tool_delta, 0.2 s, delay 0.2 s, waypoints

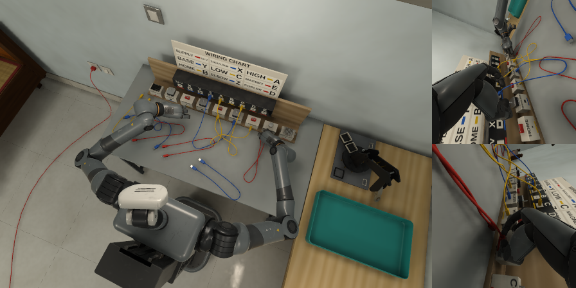R 280 1275 512, 21 75 63, -86 -16 48, 1, tips 17 32 108, 25 55 109, 6 45 63, -14 43 57. L -178 1102 561, 22 84 49, -97 15 18, 15, tips 18 -24 108, 26 -68 109, 6 -43 74, -13 -40 66. Base. Camera 2108, 0 94 34, 100 0 0

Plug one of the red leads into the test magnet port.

R489501508500501500499t503517491i499484489m500500500r500501499 L500500500500500500501t500501500m500500500r500500500 B500500500
